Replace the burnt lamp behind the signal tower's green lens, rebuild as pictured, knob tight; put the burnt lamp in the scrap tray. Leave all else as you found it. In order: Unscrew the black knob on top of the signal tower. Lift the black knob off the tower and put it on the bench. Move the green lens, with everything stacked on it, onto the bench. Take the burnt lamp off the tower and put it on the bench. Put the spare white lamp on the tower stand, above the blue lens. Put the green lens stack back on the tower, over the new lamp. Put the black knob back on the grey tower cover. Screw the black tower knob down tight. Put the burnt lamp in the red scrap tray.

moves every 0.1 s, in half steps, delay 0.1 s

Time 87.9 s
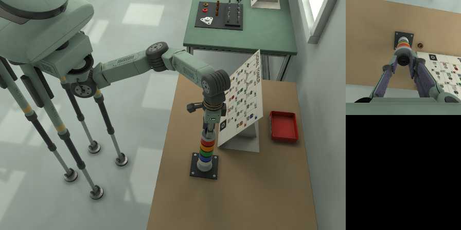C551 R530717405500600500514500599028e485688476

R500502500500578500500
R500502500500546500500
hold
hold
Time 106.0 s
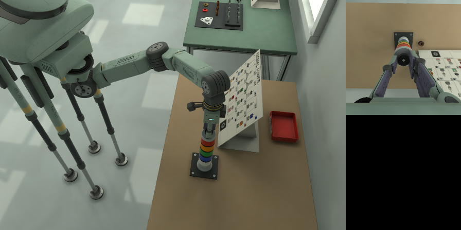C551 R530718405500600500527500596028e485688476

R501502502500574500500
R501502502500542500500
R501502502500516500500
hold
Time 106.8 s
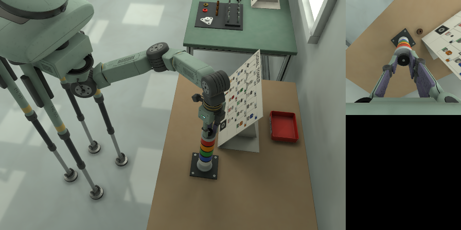C551 R530718405500600500570500572030e485689476

R500498500500396500500
R500498500500388500500
R500500500500384500500
R500500500500382500500
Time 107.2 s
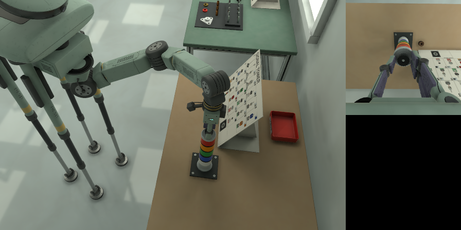C551 R530718405500600500507500600038e484687477

R500500500500386500500
R500500500500388500500
R503500501500384500500
R500500500500384500500
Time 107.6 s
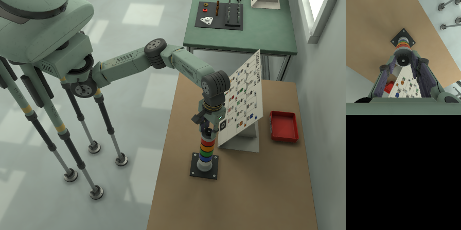C551 R530718405500600500431500572038e483685477

R500500500500384500500
R500498500500384500500
R500500500500386500500
R500500500500384500500
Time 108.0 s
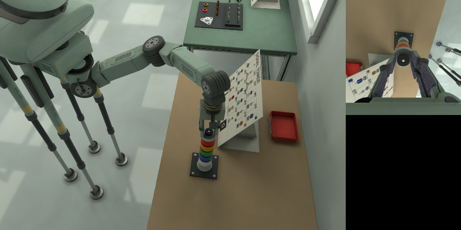C551 R530718405500600500400500497038e482682477

R500500500500386500500
R500500500500386500500
R500500500500384500500
R500500500500384500500e496494500
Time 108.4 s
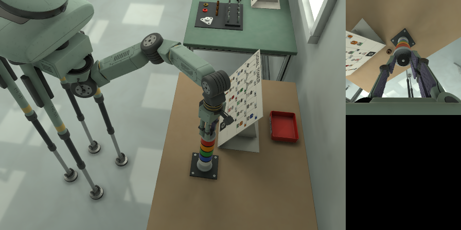C551 R530718405500600500434500425038e481679477

R500500500500386500500
R500500500500386500500e502502499
R500498500500384500500e503504501
R500500500500388500500
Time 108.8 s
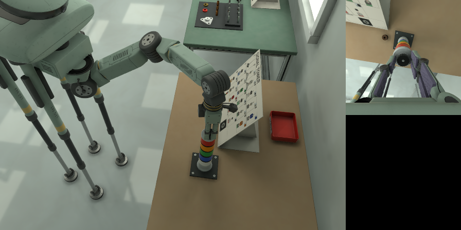C551 R530718405500600500512500401038e480677477

R500500500500386500500e500498500
R498500501500384500500e504502498
R500500500500388500500
R500500500500404500500
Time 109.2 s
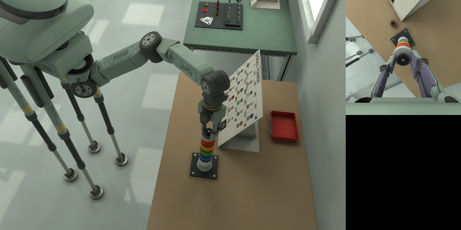C551 R530718405500600500581500441038e480678478

R500498500500428500486
R500500500500484500500
R500500500500538500500
R500502500500582500500
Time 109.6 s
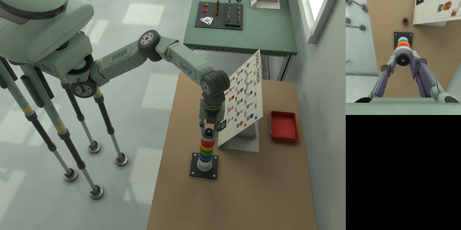C551 R530718405500600500599500484031e479676477

R500502500500604500500
R500502500500616500500
R500502500500616500494
R500502500500616500500
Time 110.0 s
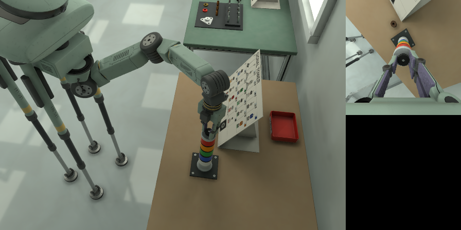C551 R530718405500600500567500426028e481679478

R500502500500614500500
R500502500500614500500
R500502500500614500500
R500502500500614500500
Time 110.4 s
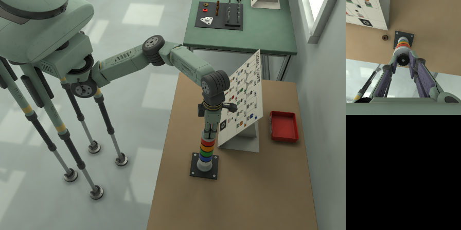C551 R530718405500600500479500402028e483683478

R500502500500614500500
R500502500500614500500
R500502500500614500500
R500502500500614500500
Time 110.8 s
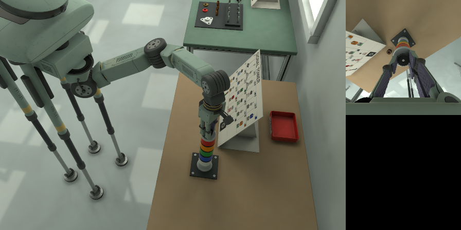C551 R530718405500600500420500440028e484685477

R500502500500614500500
R500502500500614500500
R500502500500614500500
R500502500500616500500
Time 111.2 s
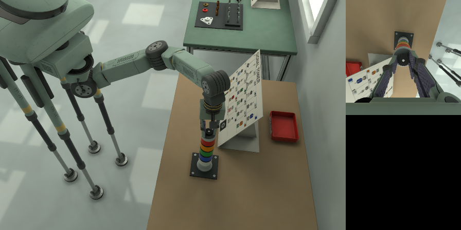C551 R530718405500600500401500517028e485688477

R500502500500616500500
R500502500500616500500e498494501
R500502500500616500500
R500502500500616500500
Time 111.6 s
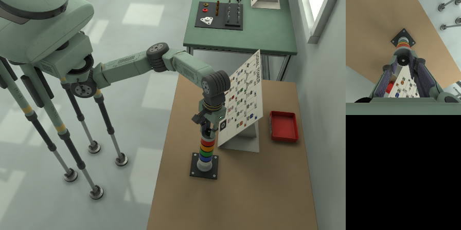C551 R530718405500600500447500585028e485689476

R500502500500616500500
R500502500500614500500
R500502500500614500500
R500502500500596500500
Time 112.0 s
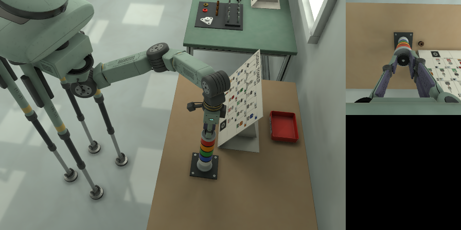C551 R530718405500600500527500596028e485690476

R500502500500576500500
R500502500500544500500
hold
R500502500500502500500
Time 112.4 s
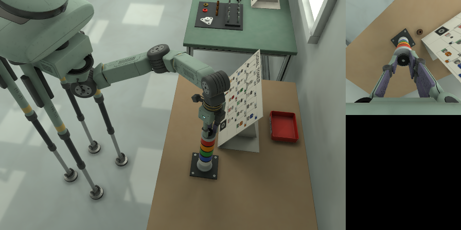C551 R530718405500600500573500569028e486691476

hold
R500502500500496500510
R500502500500474500500
R500502500500446500500
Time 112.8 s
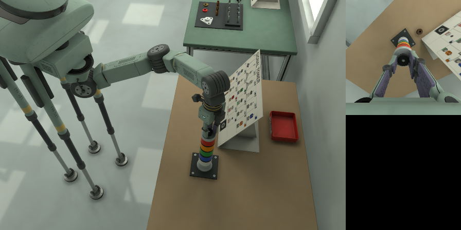C551 R530718405500600500572500569030e486691476

R500500500500420500500
R500500500500404500500
R500500500499394498500
R500500500499392498500
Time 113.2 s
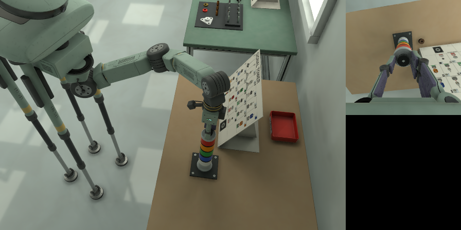C551 R530719405500600500521500598038e485690476

R500500500500392500500
R500500500498394501500
R502500499500392500500
R500500500500392500500
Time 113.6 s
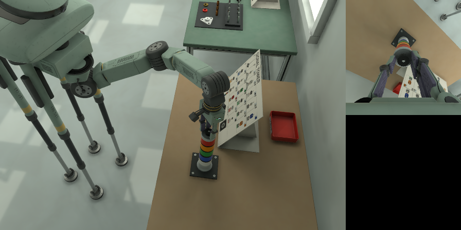C551 R530719405500600500447500585038e485688477

R500500500500392500500
R500500500500392500500
R500500500500394500500
R500502500500396500500
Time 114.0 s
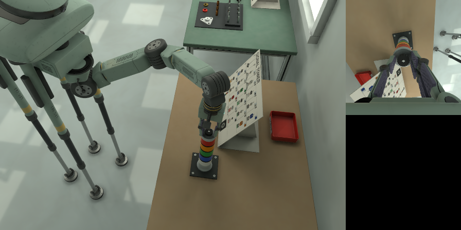C551 R530719405500600500403500524038e484686477

R500502500500410500500
R501500502500434500479
R500498500499478498500
R500500500500522500500
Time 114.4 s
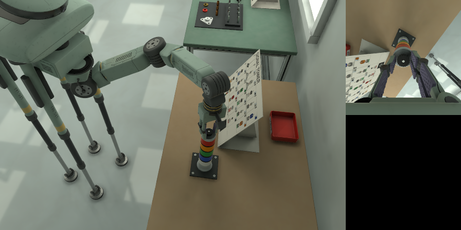C551 R530719405500600500405500468034e483683477

R500500500500552500500
R500502500500566500500
R500502500500572500500
R500502500500574500500
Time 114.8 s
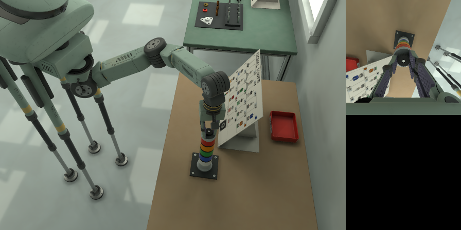C551 R530719405500600500400500505028e483684477

R500502500500572500500
R500500500500572500500
R500500500500572500500
R500500500500574500500
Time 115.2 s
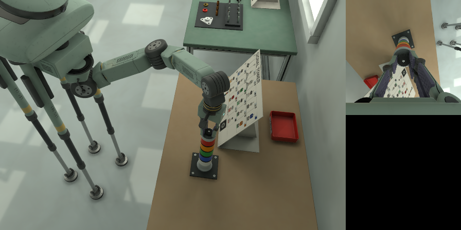C551 R530719405500600500416500555028e484686477

R500500500500574500500
R500502500500574500500
R501502502500576500500
R502502499500574500500
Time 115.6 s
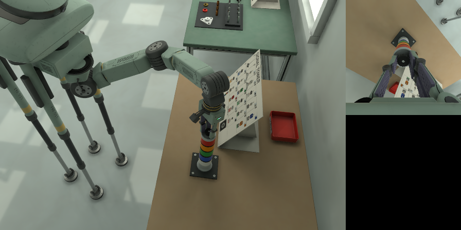C551 R530719405500600500454500589028e485688477

R500502500500564500500
R500502500500552500500
R500502500500532500500
hold
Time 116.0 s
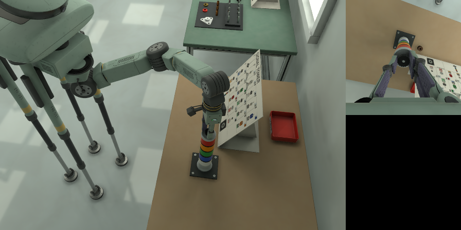C551 R530719405500600500493500600028e485689477

hold
R503500501500502500512
hold
hold
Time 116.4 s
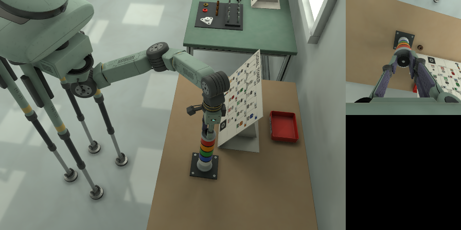C551 R530719405500600500496500600030e485689477

hold
hold
hold
R500482500
R502464506
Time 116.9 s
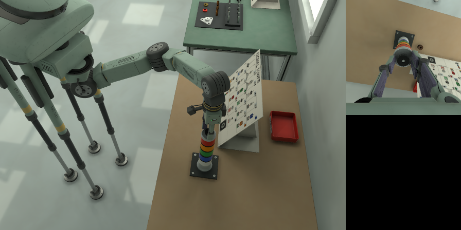C551 R530719405500600500496500600040e485689477

R511452530
R522462560
R531492580
R531530582500500500517
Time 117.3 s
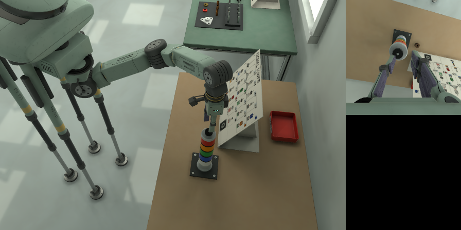C551 R532711411500600500496500600040e484685478

R525568568e502526569
R519590553e499526564
R513600540e501534556
R509602531
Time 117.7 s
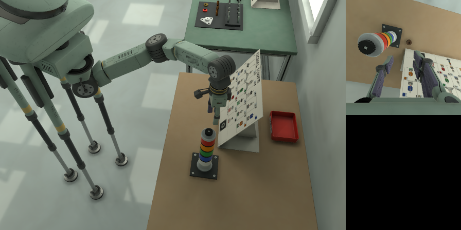C551 R538722425500600500496500600054e484690492

R503604523
R500606520
R496608515
R494606511
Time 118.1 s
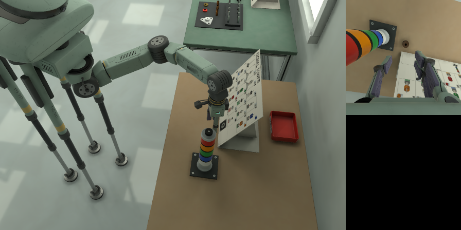C551 R539744431500600500496500600057e484700501

R491598508
R492584506
R493562505
R496540502
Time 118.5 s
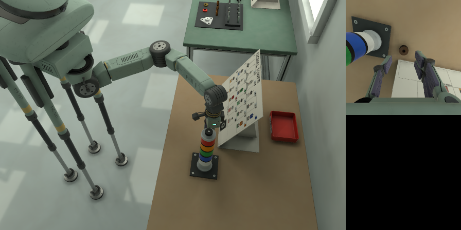C551 R537765433500600500496500600057e485710506

R498518501
hold
hold
hold
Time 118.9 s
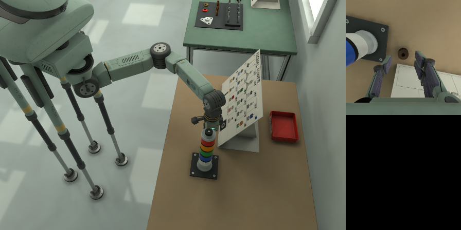C551 R537770433500600500496500600057e484712507

hold
R500512500
R500524500
R500540500
R502546499
R501538497
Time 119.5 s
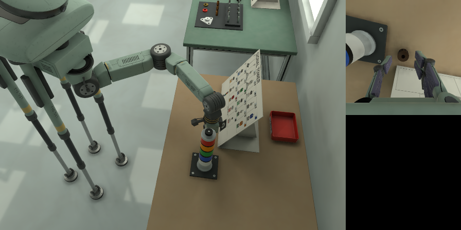C551 R537775433500600500496500600057e485715507

R501522497500500500469
R500510500
R500506500
hold
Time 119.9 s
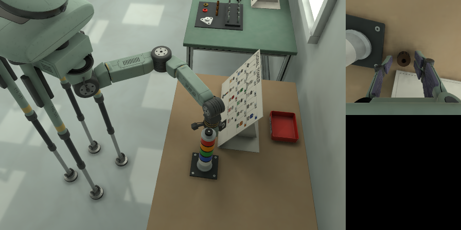C551 R537780433500600500496500600048e485718507

hold
hold
hold
hold
